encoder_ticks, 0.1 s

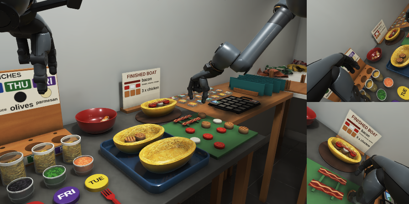R joints 55 72 -106 107 3 -44 117, 522 -285 112, 3 -1 -100, 98 -21 3, 28, tips 16 16 124, 26 77 125, 6 44 75, -13 40 67. L joints 68 112 -109 123 -3 4 85, 480 337 299, 16 -8 -98, -86 47 -17, 75, tips 17 -1 124, 28 -93 125, 6 -92 125, -13 -40 66. Torso joints 882. Base. Camera 15 506 392, 66 -68 -31, -72 -70 1
2669,2873,838,3265,2085,1546,3383,28,16,16,124,26,77,125,6,44,75,-13,40,67,2822,3320,805,3443,2011,2093,3012,75,17,-1,124,28,-93,125,6,-92,125,-13,-40,66,882,0,0,2048

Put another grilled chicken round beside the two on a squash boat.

2639,2888,840,3211,2042,1609,3406,28,16,16,124,26,76,125,6,43,74,-13,40,67,2821,3318,806,3441,2006,2094,3018,75,17,-1,124,28,-93,125,6,-92,125,-13,-40,67,881,0,0,2048
